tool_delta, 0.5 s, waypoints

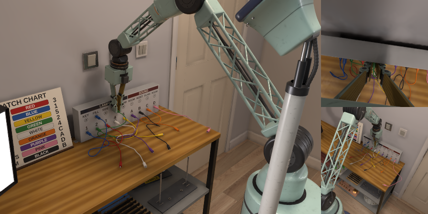R -207 710 1477, -8 99 8, 70 0 71, 12. Camera 849, 2 43 90, 100 -4 0

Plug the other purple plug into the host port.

R499500497500500500513
